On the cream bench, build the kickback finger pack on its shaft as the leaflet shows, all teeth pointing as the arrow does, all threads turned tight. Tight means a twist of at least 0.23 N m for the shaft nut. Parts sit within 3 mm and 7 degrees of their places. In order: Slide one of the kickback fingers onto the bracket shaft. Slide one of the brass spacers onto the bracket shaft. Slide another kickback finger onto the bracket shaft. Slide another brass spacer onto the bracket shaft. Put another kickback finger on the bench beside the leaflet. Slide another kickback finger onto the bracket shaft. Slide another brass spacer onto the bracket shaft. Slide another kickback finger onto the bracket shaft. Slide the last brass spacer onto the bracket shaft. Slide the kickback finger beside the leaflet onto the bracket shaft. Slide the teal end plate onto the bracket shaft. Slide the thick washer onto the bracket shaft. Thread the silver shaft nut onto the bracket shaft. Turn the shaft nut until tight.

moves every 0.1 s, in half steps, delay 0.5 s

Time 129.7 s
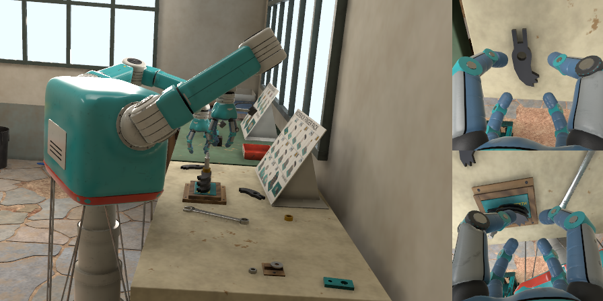C513 R503589634500600501419501442040t500473623i527500623m500527623r474500623e522514566 L481622737500600500579500439064t500539623i538500623m500462623r461500623e411552746

R532494436498512500500 L498496498
R525496452498508500500e489506451
R514496473 L498496500
hold
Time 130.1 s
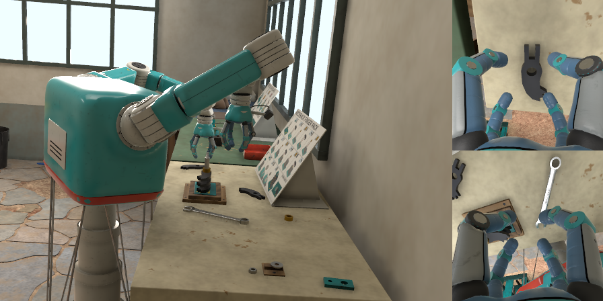C513 R514588615500600501411500455040t500473623i527500623m500527623r474500623e523516544 L483625739500600500581500442064t500539623i538500623m500462623r461500623e413554746

hold
hold
L502514494
L505534492
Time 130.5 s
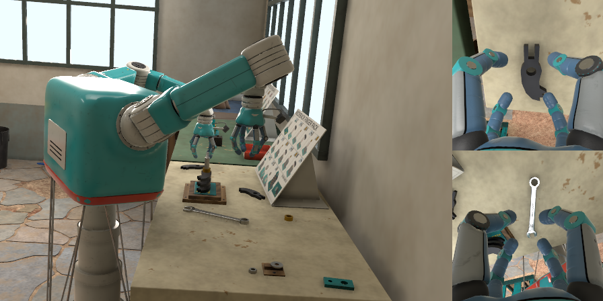C513 R520587604500600500408500461040t500473623i527500623m500527623r474500623e521518532 L483625739500600500581500442064t500539623i538500623m500462623r461500623e413553746

L503544492
L500542494500498500500
L500532496e510512497
L498524498
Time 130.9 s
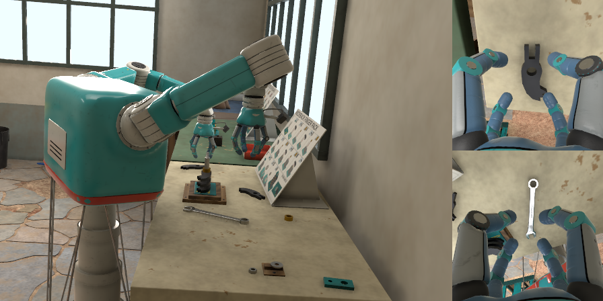C513 R520587604500600500408500461040t500473623i527500623m500527623r474500623e521518532 L483626739500600500581500442064t500539623i538500623m500462623r461500623e413554746

L500510500
L498504500
hold
hold
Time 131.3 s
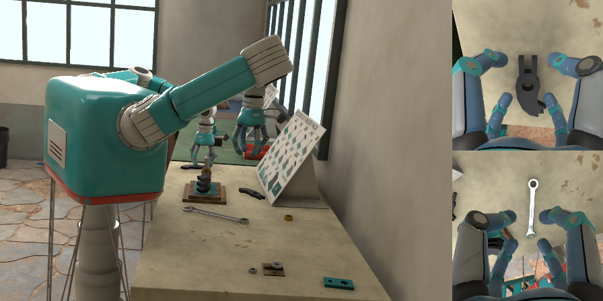C513 R520587604500600500408500461040t500473623i527500623m500527623r474500623e521517532 L484635738500600500582500442064t500539623i538500623m500462623r461500623e415558745

Lt500496500i496500500m500505500r505500500
hold
Lt500496500
Lt500496500i496500500m500505500r505500500
Lt500496500i496500500r505500500
Lt500496500i496500500m500504500
Lt500496500i496500500m500501500r505500500
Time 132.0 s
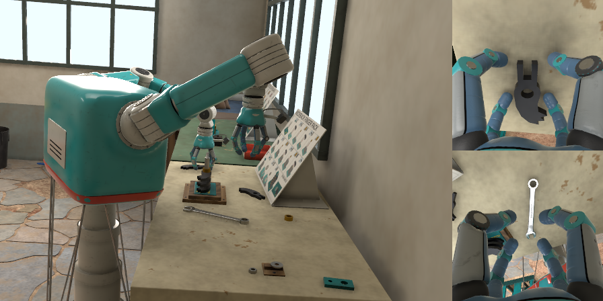C513 R520587604500600500408500461040t500473623i527500623m500527623r474500623e521517533 L484636738500600500582500442060t500537623i538500623m500464623r462500623e416559745

Lt500496500i496500500m500499500r505500500
Lt500496500i496500500
Lt500496500i496500500r505500500
Lt500496500i496500500r505500500
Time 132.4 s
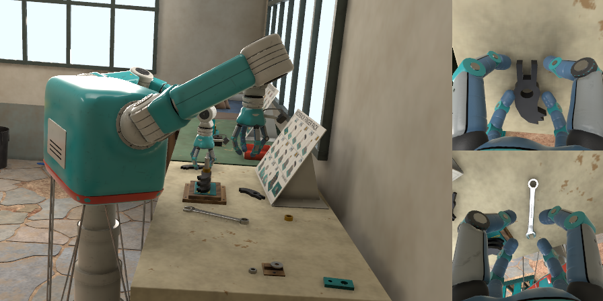C513 R520587604500600500408500461040t500473623i527500623m500527623r474500623e521517533 L484636738500600500582500442050t500532623i533500623m500469623r465500623e416559745

Lt500496500i496500500
Lt500496500i496500500r505500500
Lt500496500i496500500
Lt500496500i496500500r499500500
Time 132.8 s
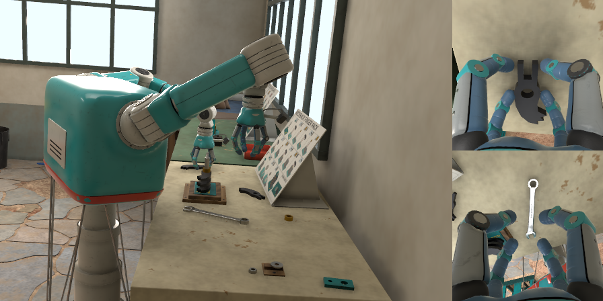C513 R520587604500600500408500461040t500473623i527500623m500527623r474500623e521517533 L484636738500600500582500442046t500528623i528500623m500468623r469500623e416559745

Lt500499500i499500500m500501500r502500500
Lt500494497i490500496m500512497r512500496
Lt500487494i481500491m500521492r523500491
Lt500483491i475500487m500526489r528500487
Li477500488m500524490r526500488
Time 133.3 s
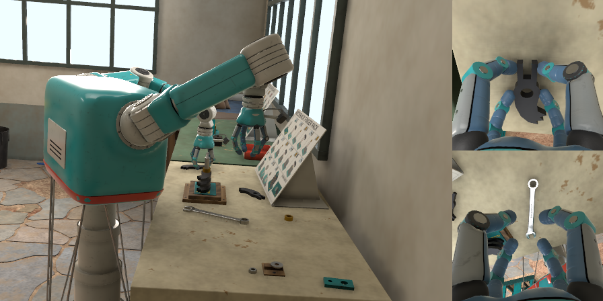C513 R520587604500600500408500461040t500473623i527500623m500527623r474500623e521517533 L484636738500600500582500442041t500522623i524500623m500468623r470500623e416559745

hold
Lt500485493r525500489
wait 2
R493494514513502509500t500491500i509500500m500509500r491500500 L498480500
R488492529527504516500t500487500i513500500m500513500r487500500 L500460498500502498500
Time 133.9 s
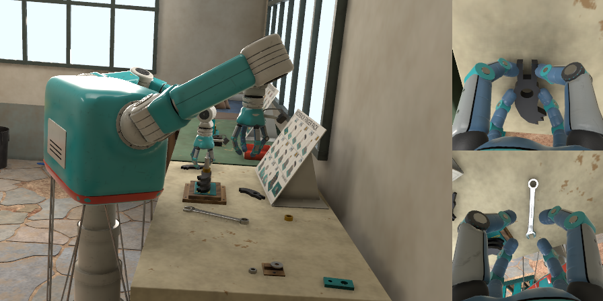C513 R520587604500600500408500461040t500473623i527500623m500527623r474500623e521517533 L484637738500600500582500442036t500520622i522500622m500471622r473500622e416559745

R488490531531504520500 L505438486492504493500
R488490529533504520500i507500500r493500500 L506428474485508489500
R488490529533504520500 L506428464477512484500
R486492527533504522500 L511436453471514480500
R488492527533504522500 L514442447469514478500
R488492527533504522500 L514444445470514476500
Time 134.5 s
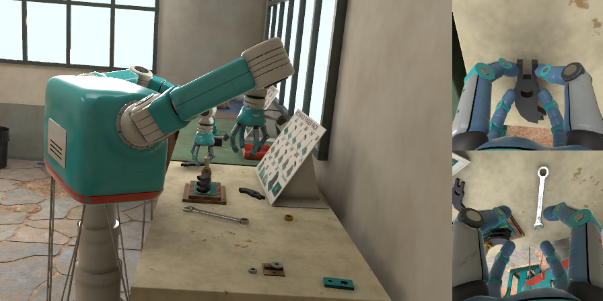C513 R518586609490598515407496463061t500462623i537500623m500537623r463500623e522520529 L485630737502600498581497441036t500520622i522500622m500471622r473500622e414556746

R488492527533502522500 L512446447472514476500
R488492529533502522500 L512448445472514474500
R488492529531504522500 L514448443472514474500
R486492529531504522500 L516448443472514474500
